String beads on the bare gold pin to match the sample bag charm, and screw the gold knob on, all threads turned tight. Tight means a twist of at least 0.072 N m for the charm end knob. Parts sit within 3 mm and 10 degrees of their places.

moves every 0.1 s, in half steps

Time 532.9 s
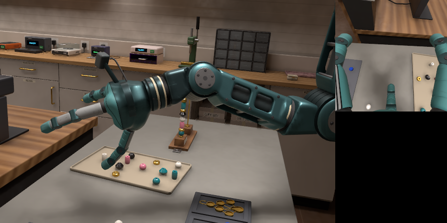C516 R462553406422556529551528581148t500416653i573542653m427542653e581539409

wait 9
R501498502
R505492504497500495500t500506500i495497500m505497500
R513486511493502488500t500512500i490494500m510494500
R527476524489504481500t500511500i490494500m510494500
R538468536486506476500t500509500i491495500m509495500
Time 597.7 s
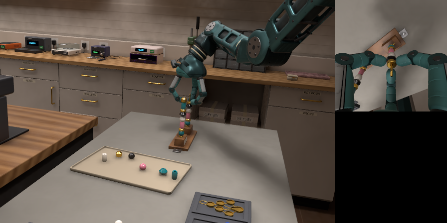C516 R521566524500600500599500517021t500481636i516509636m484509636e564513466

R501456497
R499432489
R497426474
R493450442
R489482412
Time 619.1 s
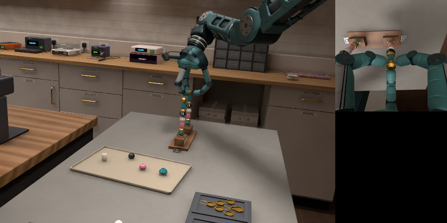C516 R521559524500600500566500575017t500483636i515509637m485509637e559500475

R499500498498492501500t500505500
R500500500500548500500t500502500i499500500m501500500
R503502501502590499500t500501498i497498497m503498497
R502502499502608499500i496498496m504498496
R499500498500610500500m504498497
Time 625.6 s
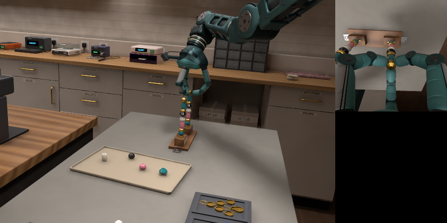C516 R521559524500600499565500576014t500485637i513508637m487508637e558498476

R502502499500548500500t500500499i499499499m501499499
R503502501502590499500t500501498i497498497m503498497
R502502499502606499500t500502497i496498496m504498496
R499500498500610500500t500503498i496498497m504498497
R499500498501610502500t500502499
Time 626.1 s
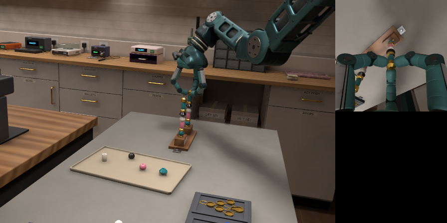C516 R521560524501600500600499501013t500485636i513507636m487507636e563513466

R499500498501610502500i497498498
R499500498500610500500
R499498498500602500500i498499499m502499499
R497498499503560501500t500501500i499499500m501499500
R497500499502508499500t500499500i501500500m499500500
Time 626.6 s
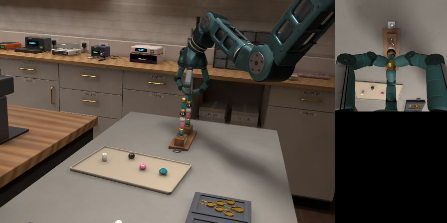C516 R521559524500600501572501431014t500484636i513508637m487508637e563521455

R502502499499452498500i501501500m499501500
R502502499497412499500t500498499i502501499m498501499
R501500502498394501500t500498500
R501498502501390502500t500498500
R500498500501390502500t500499500i501501500m499501500
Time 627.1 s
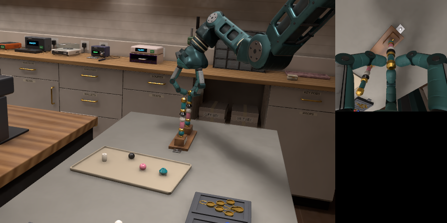C516 R521560524500600500600500509019t500482636i515509636m485509636e564515464

R498500501500390500500
R498500501500390500500
R498498501498398501500t500503500i498499500m502499500
R500498500498440501500t500505500i496498500m504498500
R499500498500492500500
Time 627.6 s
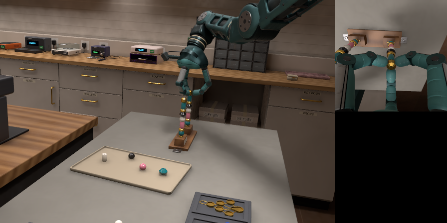C516 R521559524500600500565500576015t500485636i514508636m486508636e558498476

R502502499500548500500t500504500i496498500m504498500
R502502499500590500500t500500499i498499499m502499499
R501502497500608500500t500501498i497498497m503498497
R499502498500612500500
R500502500500612500500
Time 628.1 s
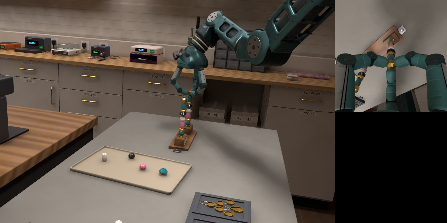C516 R521560524501600499600499501013t500485635i513508636m487507636e563513466

R499500498500610500500
R499500498503608501500i498499499
R499500498503600501500t500501500m502499499
R499500498501560502500i499500500m501500500
R497500499500510500500t500499500i501500500m499500500
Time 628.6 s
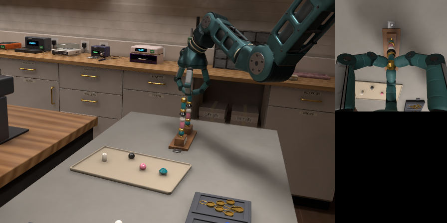C516 R521560523500600500573500431014t500485636i513508636m487508636e563521455

R500500500499454498500m499501500
R501502502499412498500t500498500i502501500m498501500
R501502502500392500500
R500498500499390503500
R500498500498392501500t500499500
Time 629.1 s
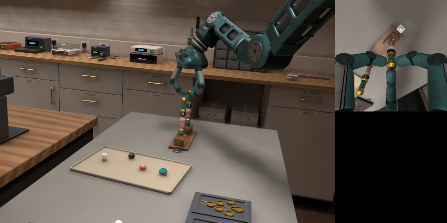C516 R521560523500600500600500509018t500483636i515509636m485509636e564515464

R501498502500392500500
R498500501500390500500
R498500501498398501500t500502500i498499500m502499500
R498498501498440501500t500505500i496498500m504498500
R500498500501492502500
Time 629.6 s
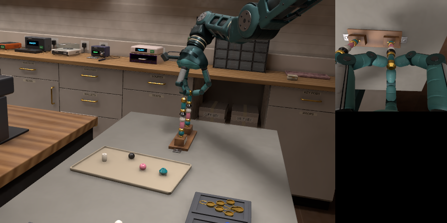C516 R521559524500600500565500576014t500485636i514508636m486508637e558498477

R502502499502548499500t500501501i498499500m502499500
R502502499500588500500t500500499i498499498m502499498
R501502497500606500500t500501498i497498497m503498497
R499502498500612500500
R499500498500612500500
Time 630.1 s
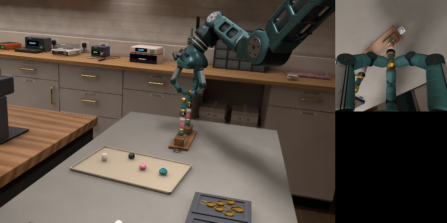C516 R521560524501600500600499501013t500485635i513507636m487508636e563513466

R499500498501610502500i498499499
R499500498501608502500
R499500498500602500500
R497500499502564499500
hold
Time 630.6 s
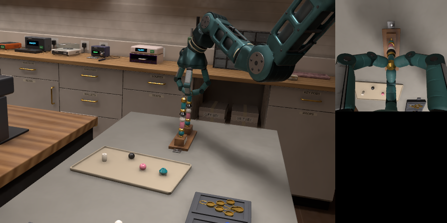C516 R521560524500600500571500430013t500485635i513508636m487508636e563521455

R500498500500504500500
hold
hold
hold
hold
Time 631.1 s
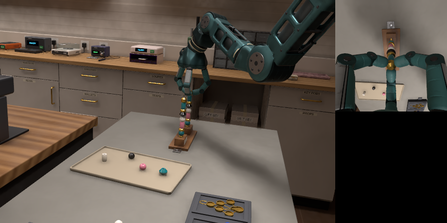C516 R521560524500600500570500429013t500485635i513508636m487508636e563521455

hold
hold
hold
R501500497500496500500t500501500i499499499m501499499
R501500497500484500500t500499500i499500500m501500500
R502500499500448500500i501500500m499500500
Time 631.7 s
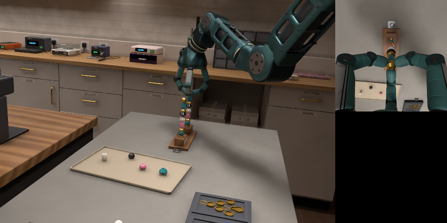C516 R521560523500600500577500437014t500484636i513508636m487508636e563521455

R500500500500412500500t500498500i502501500m498501500
R501500502500394500500
R501500502500390500500
R499500503498390501500
R498500501498392501500t500499500
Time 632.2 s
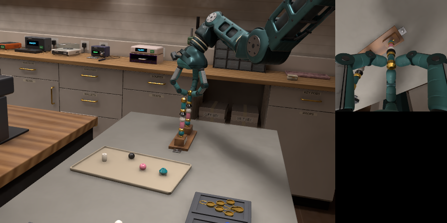C516 R521560523500600500596500530018t500483636i515509636m485509636e563512467

R498498501500392500500i501500500m499500500
R500498500500400500500t500503500i498499500m502499500
R499498498498440501500t500505500i496498500m504498500
R499500498500490500500t500504500
R500502500502546499500t500499501i500500501m501500500
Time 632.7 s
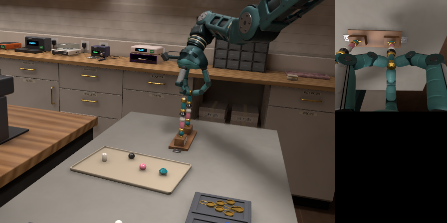C516 R521559524500600500570500572014t500485636i513508637m486508637e559499476

R502502499500590500500t500500499i498499498m502499498
R502502499500608500500t500501498i497498497m503498497
R500502500500612500500t500503498i496498497
R499500498501610502500
R499500498501610502500m503498499
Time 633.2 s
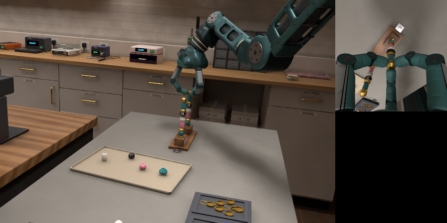C516 R521560523500600499598500481013t500485635i513508636m487508636e564516463

R499500498500610500500
R499498498502600499500i498499499m502499499
R499498498503560501500t500501500i499500500m501500500
R497500499501508502500t500499500i501500500m499500500
R500502500499452498500t500498500i501501500m499501500
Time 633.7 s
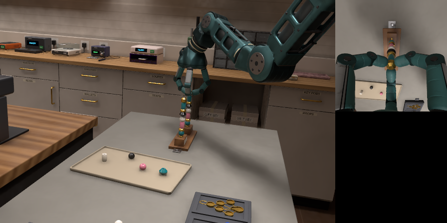C516 R521560523500600500577500436015t500484636i514508636m486508636e563521455

R503502501499412498500i502501499m498501499
R501500502500394500500
R500498500498390501500
R500498500498390501500t500499500i501500500m499500500
R499500503500392500500i501500501m499500501
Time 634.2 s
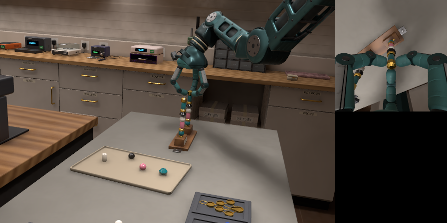C516 R521560523501600500596499529018t500483636i515509636m485509635e563512467

R498500501501392502500
R499498498499398503500t500503501i498499501m501499501
R500498500498440501500t500505500i496498500m504498500
R498498501500492500500t500505500
R500500500502548499500t500504500i498499500m504497500
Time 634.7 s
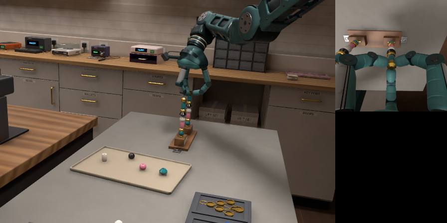C516 R521559524500600500570500572014t500486637i514508637m486508637e559499476

R502502499500588500500t500500499i498499498m502499498
R501502497500606500500t500501498i496498497m503498497
R501502497500610500500
R499500498500612500500
R499500498500610500500
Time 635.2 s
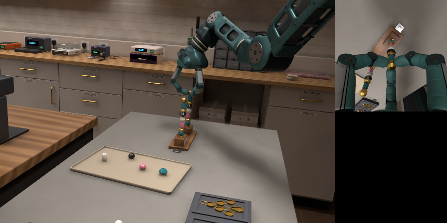C516 R521560523501600499598499481013t500486636i513508636m487508636e564516463

R499500498500608500500
R499500498503602501500i498499499m502499499
R497500499503560501500t500501500i499500500m501500500
R499500498500508500500t500499500i501500500m499500500
R500500500499452498500t500498500i501501500m499501500
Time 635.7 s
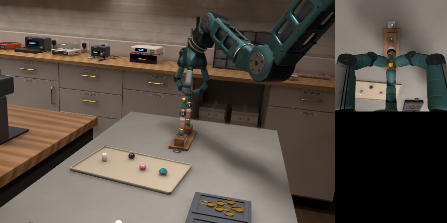C516 R521560523500600500577500436015t500485636i514508636m486508637e563521455

R501500502500412500500t500497500i502501500m498501500
R501500502498394501500
R501500502498392501500
R500500500500390500500t500499500
R500500500500390500500
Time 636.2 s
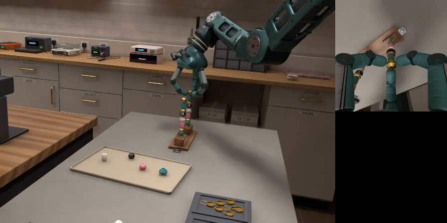C516 R521560523501600500596499529019t500482636i516509637m484509637e563512466

R498498501500390500500
R498498501499400503500t500503501i497499500m503498500
R500498500498440501500t500505501i496497500m505497500
R500500500500490500500t500505500
R500500500500548500500t500502500i499500500m500500499
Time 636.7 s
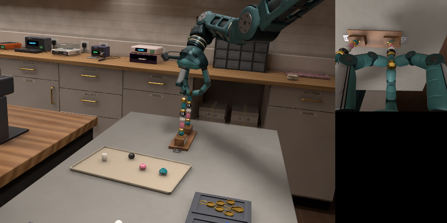C516 R521559524500600500569500572013t500486637i514508637m487508638e559499476

R502502499500590500500t500501498i497498497m503498497
R501502497500608500500t500502497i496498496m504498496
R499500498500610500500t500502498
R499500498500610500500i497498498m504498498
R499500498500610500500
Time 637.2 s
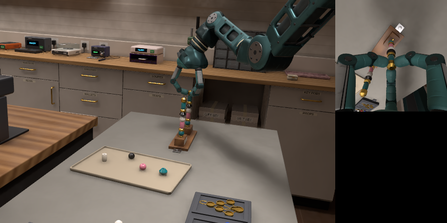C516 R521560523501600499598499481013t500486636i513508636m487507636e564516463

R499500498503610501500
R499500498503602501500t500501500m503499499
R499500498501560502500i499499500m501500500
R499500498500508500500t500499500i501500500m499500500
R500500500499452498500i501501500
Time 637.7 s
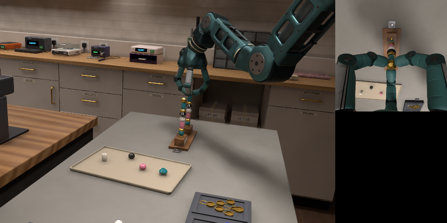C516 R521560523500600500577500436015t500485637i514508637m486508637e563521455

R501500502499412498500t500498499i502501499m498501499
R501500502500394500500t500498499
R500500500500390500500t500498500
R500500500498390501500
R501498502498392501500
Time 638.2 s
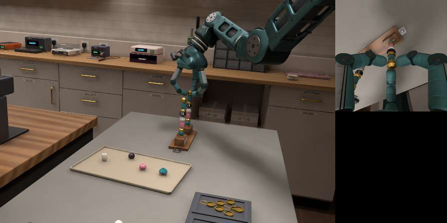C516 R521560523501600500596499529019t500482636i516509636m485509636e563512466

R498498501500392500500t500499500m499500500
R498500501501398502500t500503501i498499501m502499501
R499500498498440501500t500505501i496498501m504498501
R499498498498492501500t500505500m504498500
R500500500500548500500t500505500i498499500m502499500
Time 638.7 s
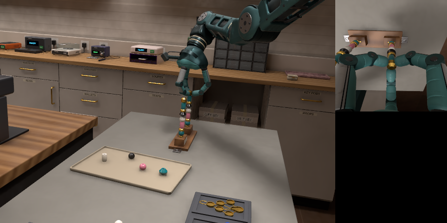C516 R521560523500600500570500572014t500486637i514508637m486508637e559499476

R503502501502588499500t500501498i497499498m503498498
R502500499500606500500t500502497i496498496m504498496
R499500498500610500500
R499500498500610500500t500502498i497498497m504498497
R499500498500610500500
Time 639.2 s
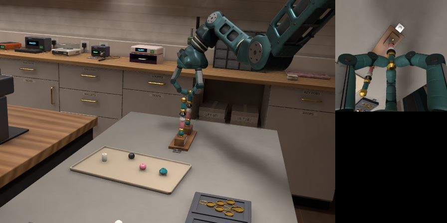C516 R521560523501600499598499481013t500486636i513508636m487507636e564516463

R499500498503610501500
R499500498503602501500
R499498498501564502500
hold
hold
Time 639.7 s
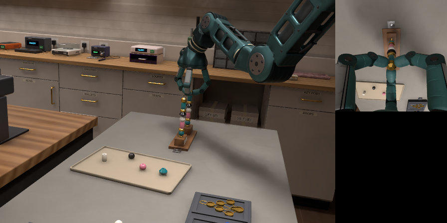C516 R521560523499600500571501429013t500486636i513508636m487507636e563522455

hold
hold
R499500498499496498500t500501499i498499499m502499499
R499500498499486498500t500501500i499500500m501500500
R500500500500450500500t500499500i501500500m499500500
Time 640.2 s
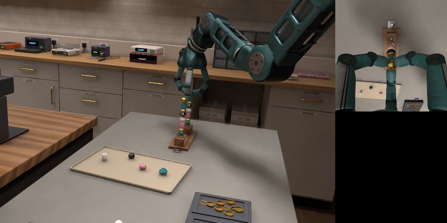C516 R521560523500600500577500436014t500485636i514508636m487508637e563521455

R503500501500412500500t500499500i501501500m499501500
R501500502500394500500t500498500i502501500m498501500
R501500502498390501500t500498500
R500500500498390501500
R498500501500392500500t500498500
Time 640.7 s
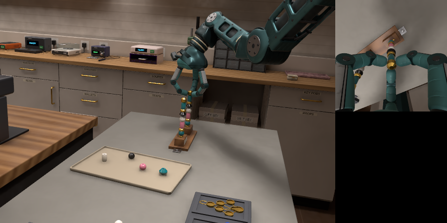C516 R521560523501600500596499529019t500483636i516509636m485509637e563512467

R498500501501392502500
R498498501499398503500t500503500i498499500m503498500
R500498500498440501500t500505500i496498500m505497500
R500498500500492500500t500505500
R502502499502548499500t500500499i499500500m501500500
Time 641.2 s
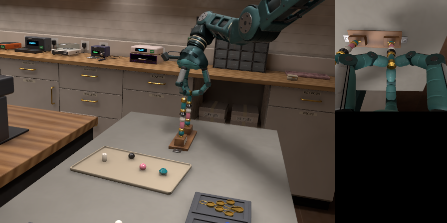C516 R521559524500600500570500572014t500485637i514508637m487507638e559499476

R502502499502588499500t500501498i497498497m503498497
R501502497500606500500t500502498m504498496
R499502498498610501500
R499500498500610500500t500502499m503498498
R499500498500610500500
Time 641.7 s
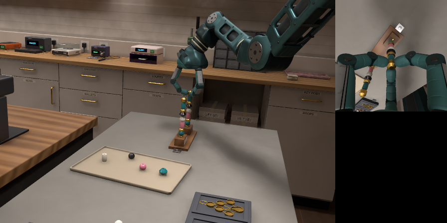C516 R521560523501600499598499481013t500485636i514508636m488507636e564516463

R499500498501610502500
R499498498503602501500t500501499i498499499m502499498
R499498498502560499500t500501500i499500500m501500500
R497500499500508500500t500499500i501500500m499500500
R500500500500452500500i501501500
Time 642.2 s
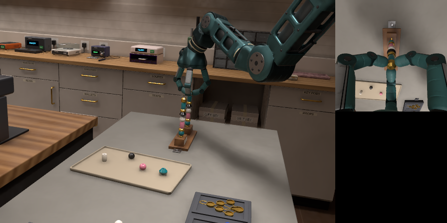C516 R521560523500600500577500436015t500485636i514508636m487508637e563521455

R503500501500412500500t500498500i502501500m498501500
R501500502500394500500t500498500
R501500502498390501500m499501500
R500500500498390501500m498501500
R498500501500390500500t500499500
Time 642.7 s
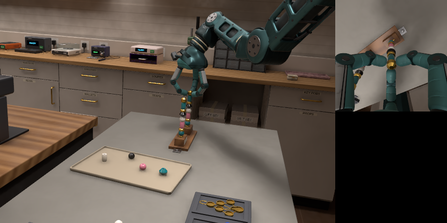C516 R521560523500600500596500529019t500482636i516509636m485509637e563512466

R498500501500390500500
R498498501500400500500t500503500i498499500m503498500
R500498500498442501500t500505500i496498500m505497500
R499500498500492500500
R502500499500546500500t500504500i496498500
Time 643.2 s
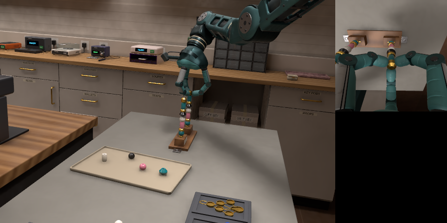C516 R521560524500600500570500572014t500486637i514508637m487508638e559499476

R502502499500588500500t500500499i498499498m503498497
R502502499500608500500t500501498i497498497m504498496
R499502498500612500500
R499500498501610502500m503498498
R499500498503610501500
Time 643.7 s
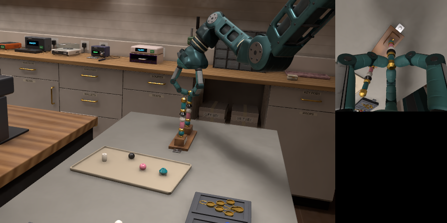C516 R521560523500600500598500481013t500485636i514508636m487507636e564516463

R499500498502610499500
R499498498500602500500i498499499m502499499
R497498499501560502500t500501500i499500500m501499500
R498500501500508500500t500499500i501500500m499500500
R500502500499454498500t500498500i501501500
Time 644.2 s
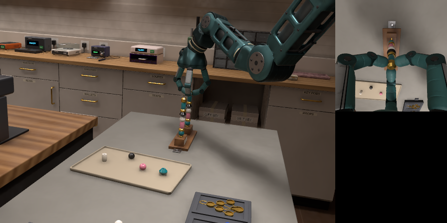C516 R521560523500600500577500436015t500485636i514508637m487508637e563521455

R502500499500412500500t500498499i502501499m498501499
R503500501500392500500t500498500
R501500502500390500500i501501500
R498500501498390501500m498501500
R498500501498390501500
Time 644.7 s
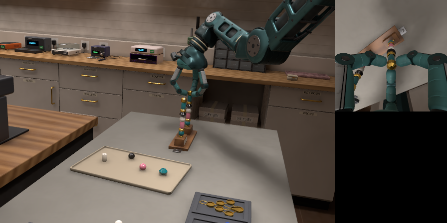C516 R521560523501600500596499529019t500482636i516509636m484509636e563512466

R498498501501390502500
R500498500501400502500t500502500i498499500m502499500
R500498500498440501500t500505500i496498500m504498500
R499498498498490501500
R500500500500548500500t500504500i496498500m504498500
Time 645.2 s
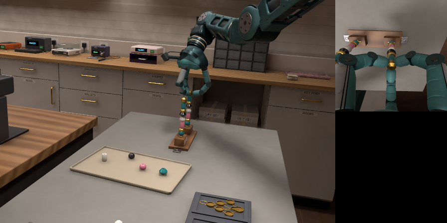C516 R521560523500600500570500572014t500486636i514508637m486508637e559499476

R502502499502590499500t500500499i498499498m502499498
R502502499500606500500t500501498i497498497m504498497
R499502498500610500500
R500500500500612500500m503498498
R499500498500610500500
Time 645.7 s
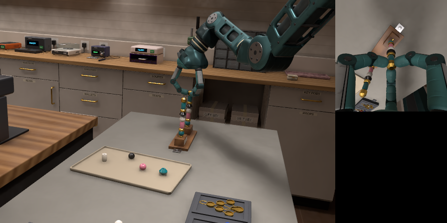C516 R521560524501600499598499481013t500486635i513508636m487508636e564516463

R499500498500610500500
R499500498503602501500t500501500i498499499m502499499
R499500498503560501500t500501500i499500500m501500500
R499500498500508500500t500499500i501500500m499500500
R500500500499452498500i501501500m499501500
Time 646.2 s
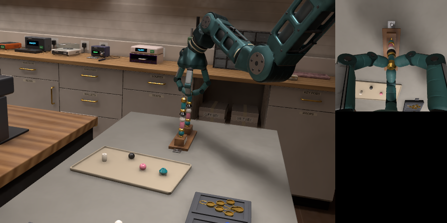C516 R521560523500600500577500436015t500485636i514508636m486508637e563521455

R501500502499412498500t500498500i502501500m498501500
R501500502500394500500t500498500
R500500500499390503500
R500500500498390501500
R498498501500390500500t500499501
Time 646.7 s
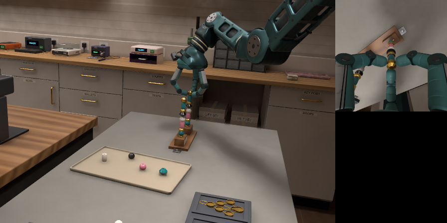C516 R521560523501600500596499529019t500483636i516509636m484509637e563512466

R498498501500390500500
R498500501498398501500t500502501i498499500m503498500
R500500500498440501500t500505500i496498500m505497500
R499498498500492500500t500505500
R502500499500548500500t500502500i498499500m501500500
